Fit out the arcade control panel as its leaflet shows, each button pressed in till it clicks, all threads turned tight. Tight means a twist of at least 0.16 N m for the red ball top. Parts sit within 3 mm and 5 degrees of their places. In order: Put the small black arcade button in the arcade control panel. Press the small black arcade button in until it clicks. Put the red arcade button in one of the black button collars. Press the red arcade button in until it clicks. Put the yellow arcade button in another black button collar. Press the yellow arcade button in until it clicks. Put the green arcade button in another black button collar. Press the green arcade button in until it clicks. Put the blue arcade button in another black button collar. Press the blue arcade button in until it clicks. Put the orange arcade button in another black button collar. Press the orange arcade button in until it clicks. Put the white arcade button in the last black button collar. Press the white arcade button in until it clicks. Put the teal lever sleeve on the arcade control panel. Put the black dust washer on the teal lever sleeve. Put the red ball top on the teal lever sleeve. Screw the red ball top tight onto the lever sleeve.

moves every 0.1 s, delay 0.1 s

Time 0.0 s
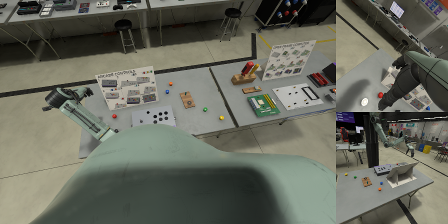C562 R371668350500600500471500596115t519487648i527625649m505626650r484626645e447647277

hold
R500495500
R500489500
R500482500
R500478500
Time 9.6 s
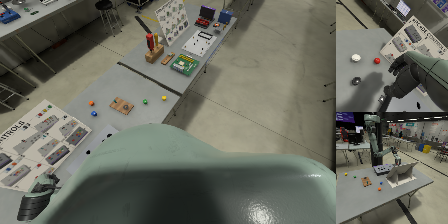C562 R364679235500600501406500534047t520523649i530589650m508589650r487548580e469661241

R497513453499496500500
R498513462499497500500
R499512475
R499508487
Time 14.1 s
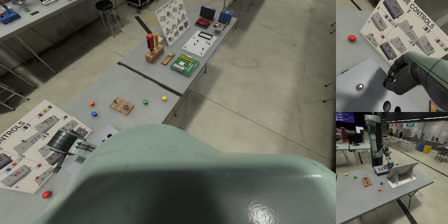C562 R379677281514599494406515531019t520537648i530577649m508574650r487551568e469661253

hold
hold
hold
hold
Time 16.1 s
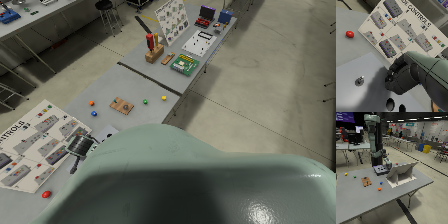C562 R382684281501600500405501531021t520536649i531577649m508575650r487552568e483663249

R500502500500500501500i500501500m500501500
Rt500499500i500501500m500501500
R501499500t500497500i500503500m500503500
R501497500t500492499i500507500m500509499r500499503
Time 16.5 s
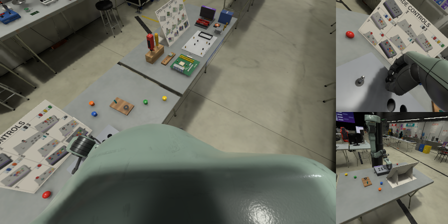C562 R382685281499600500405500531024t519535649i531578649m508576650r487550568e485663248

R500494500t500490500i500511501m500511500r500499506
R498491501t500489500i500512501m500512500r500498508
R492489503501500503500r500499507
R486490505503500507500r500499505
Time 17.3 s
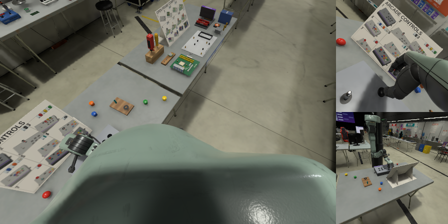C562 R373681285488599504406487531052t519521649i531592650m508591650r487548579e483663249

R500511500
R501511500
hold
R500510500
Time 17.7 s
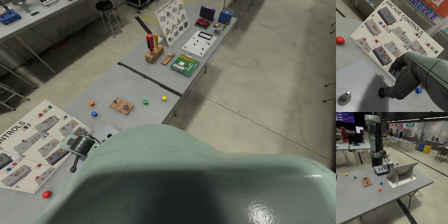C562 R372683285487599504406486531050t519522648i531592650m508591650r487548579e483663249

Rt500498501
hold
R500508500t501498501
R500501500t501497501
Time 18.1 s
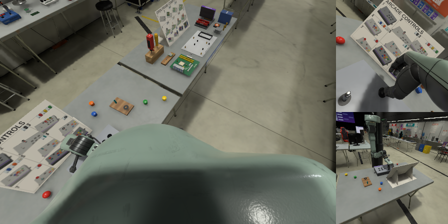C562 R372683285487599504406487531050t519522648i531592650m508591650r487548579e483663249

R500493499
R498489492
R496490482t500500499
R493494468500499500500t500501500
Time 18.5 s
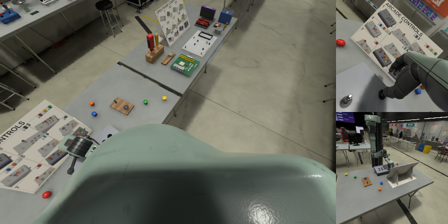C562 R372680282487599504406486531053t520519649i531592650m508591650r487548579e483663248

R492498458500498499500
R493501452499496499500
R495502448499494498500
R498503448499492497500
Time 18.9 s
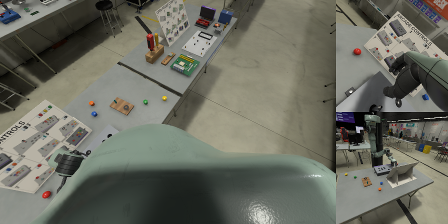C562 R369679263488599504404488527052t520520649i531592650m508591650r487548579e483663247

R500504448499491497500
R502504448499490496500
R504504448499490496500
R506505449498491496500
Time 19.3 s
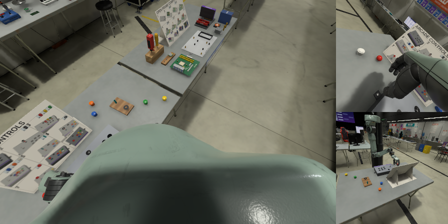C562 R369681240493600503401493513052t520520649i531592650m508591650r487548579e481663244

R509505449498491496500
R511505449499492497500
R513506450499493497500
R514505454498495498500
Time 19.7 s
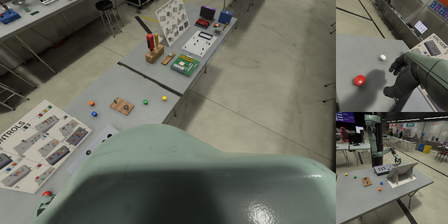C562 R374683216498600501400498501052t520520649i531592650m508591650r487548579e480663242

R515504460498497499500
R513503471499498499500
R509503481
R504501491
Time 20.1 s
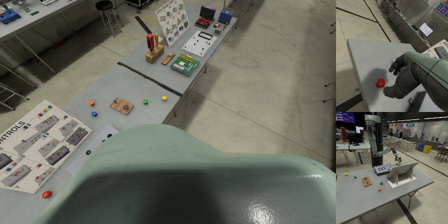C562 R380685201500600501400500497052t520520649i531592650m508591650r487548579e481663239

hold
R500500500
hold
hold
R500506499t500504500i500496500m500496500
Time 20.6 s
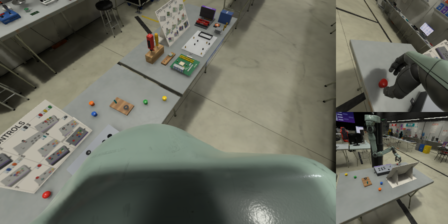C562 R380685199500600500400500497052t520520649i531592650m508591650r487548579e481663239

R500514499t500506500i500495500m500495500
R500520499i500495500m500495500
R500521499t499505500i500495500m500495500
R500518500t499505500i500495500m500495500
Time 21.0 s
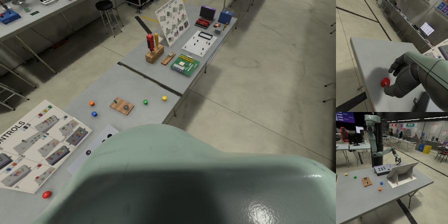C562 R380691199500600500400500496042t520525649i531587650m508587650r487548579e483663240

R500512500t500505500i500494500m500495500
R500507500t500506500i500494500m500495500
Rt500506500i500494500m500495500
Rt500506500i500494500m501495500
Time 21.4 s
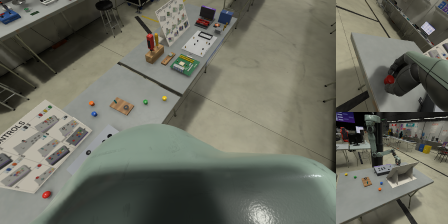C562 R380696199500600500400500496030t520531649i531580650m508581650r487548579e484663241

Rt500503499i500498500m500499500
Rt501508497i499497498m500498498r500500498
Rt501513496i499495498m500496497r500500496
Rt501514497i499494498m500494498
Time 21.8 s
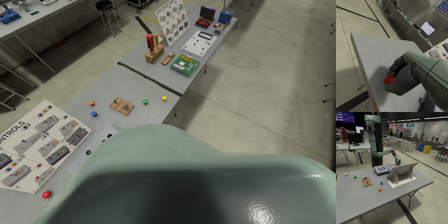C562 R380696199500600500400500496027t519532649i531578650m508579650r487548579e484663241

Rt501512497r500500496
Rr500500497
Rr500500497
Rr500501497
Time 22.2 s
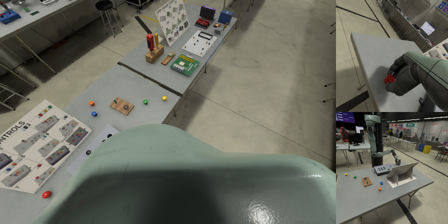C562 R380697199500600500400500497026t520534649i531578650m508579650r487548574e485663241

hold
R501498500r500501497
R502490502
R505480505r500501497
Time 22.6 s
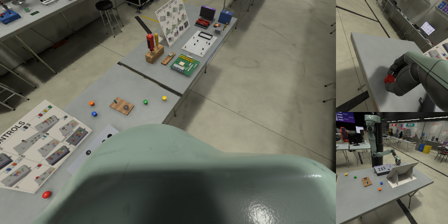C562 R380696199500600500400500497026t520534649i531578650m508579650r487549571e485663241

R513473513
R522471523500500499500
R526474532500500498500r500502499
R528480539501500497500
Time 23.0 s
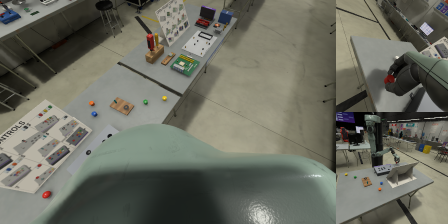C562 R386685205500600500400500496026t520534649i531578650m508579650r487550568e488664243

R526486544501500496500
R523490546500500496500
R519493547501500496500
R516495547501501496500
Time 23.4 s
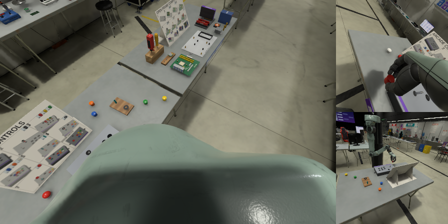C562 R398678223504600499400504496026t520534649i531578650m508579650r487552567e498664246

R511496547501501496500
R507498547501500496500
R504499548501500496500
R501500549501500496500
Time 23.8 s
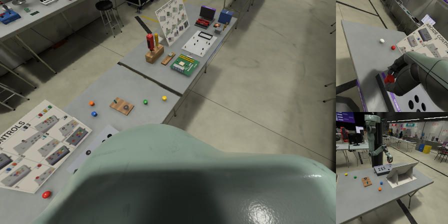C562 R404676244509600499400509497026t520534649i531578650m508579650r487552567e500664244

R497501550502500497500
R492501553502500497500
R489502552501501497500
R486503548501501498500
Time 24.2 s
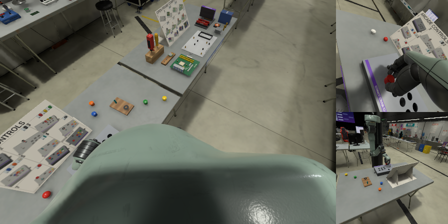C562 R403676266514599500401514496026t520534649i531578650m508579650r487552567e491664246

R486504540501500499500
R488504528
R492503517
R496501507
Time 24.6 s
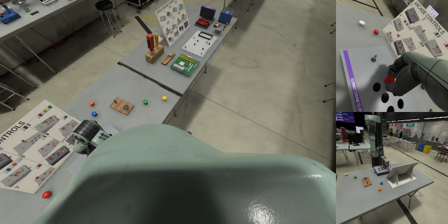C562 R398678283516599500401516496026t520534649i531578650m508579650r487552567e480663252

hold
hold
hold
hold
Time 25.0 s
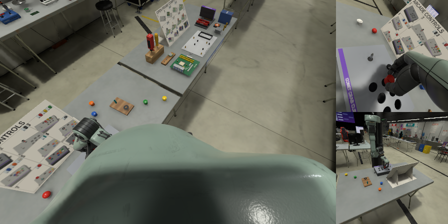C562 R396678285516599500401516497026t520534649i531578650m508579650r487552567e479663253

R503507500
R505513500
R504510500
R501505500
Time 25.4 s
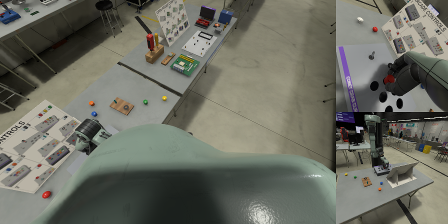C562 R398682285516599500401516497026t520534649i531578650m508579650r487552567e482663252

R498503500
R497502500
R500502500500500505500
R503503500500500510500
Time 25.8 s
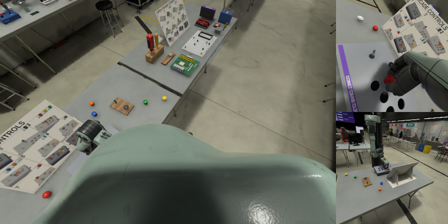C562 R397683285516599500401516497026t520534649i531578650m508579650r487552567e482663251

R504501500
R502500500500500502500
Rm500494497
hold
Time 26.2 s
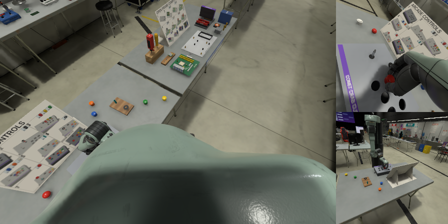C562 R397684285506600500400506497026t520534649i531578650m508579650r487552567e487664248

R501500500500500501500t501508498i499495499m500495498
R502501500500500504500t500503500i500498500m500498500
R503502500500500506500t499500500i500501500m500500501
R502502500t500499500m500501501
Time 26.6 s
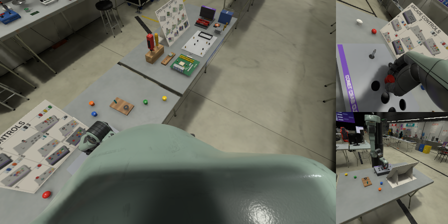C562 R398684285504600500400504497026t520533649i531578650m508579650r487552567e489664247

Ri500501500m500501500
R500501500t500499500i500501500m500501500
R500501500t500497500i500503500m500503500
R500499500t500494500i500507500m500507500r500498504
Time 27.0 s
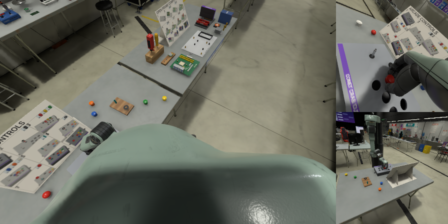C562 R398685285500600500400501497030t520532649i531580650m508581650r487552567e491664246

R500497500t500491500i500509500m500509499r500497507
R500494500t500492500i500509500m500508499r500497508
R499491500500500501500i500505500r500499507
R492489501499500504500r500499505
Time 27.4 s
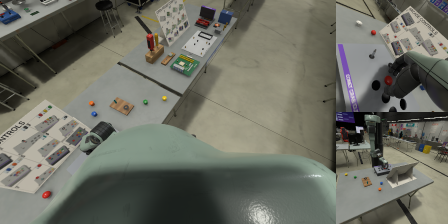C562 R398684285501600500400501497047t519523649i531589650m508590650r487549574e491664246

R485490501499500507500r500500504
R481496502500500509500
R480502502500500509500r500500501
R488506501
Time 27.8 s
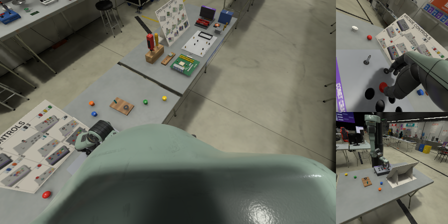C562 R392680286491600500400491497051t519521649i531591650m508592650r487549579e490664247

R496510500500500502500
R500511499
R501511499
R500511500
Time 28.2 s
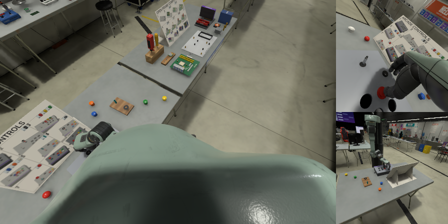C562 R388683286486599500401486497051t519521649i531591650m508592650r487548580e490664247

hold
Rt500498500
hold
R500509499t500498501
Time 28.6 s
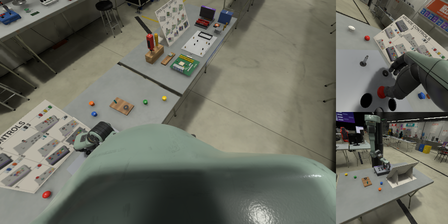C562 R388683286488599500401488497051t519522648i531591650m508592650r487548580e489664247

R500501499
R501493501
R507489507t501497501
R515490513t501500500
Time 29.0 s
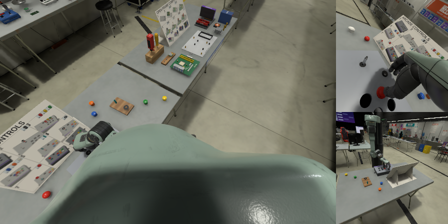C562 R389681287487599500401487497053t519520649i531591650m508592650r487548580e490664247

R525494523500502501500t500501499
R532498531500503500500
R536500535500505499500
R537501537499507498500
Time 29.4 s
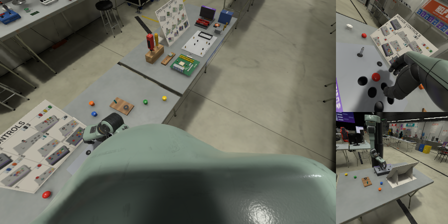C562 R401679298486599500401486500052t520521648i531591650m508592650r487548580e491664246

R538501538499510498500
R539501538500512497500
R539502537500513497500
R538503538499514497500
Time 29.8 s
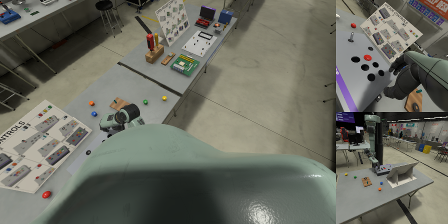C562 R418679314488599501402488516052t520520648i531591650m508592650r487548580e492664246

R538503538499515496500
R539503538500516496500
R539503538500517496500
R539503538499517496500
